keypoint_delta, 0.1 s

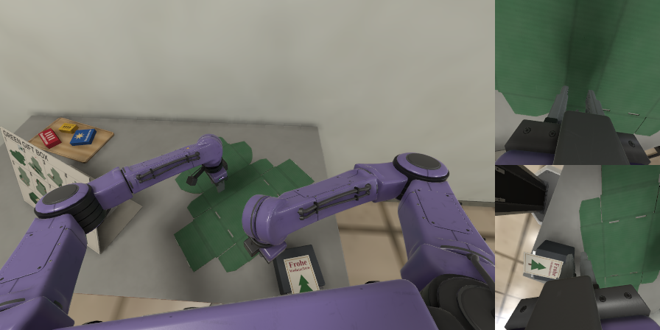R 37 559 133, 0 100 0, -60 0 80, 14. L -113 668 387, 0 100 0, 60 0 -80, 36. Base. Head -7 54. Camera 719, 0 81 58, 100 0 0

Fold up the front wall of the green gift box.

R501555498492500511508500489 L501523497500500501500500501 B500500500 E500500
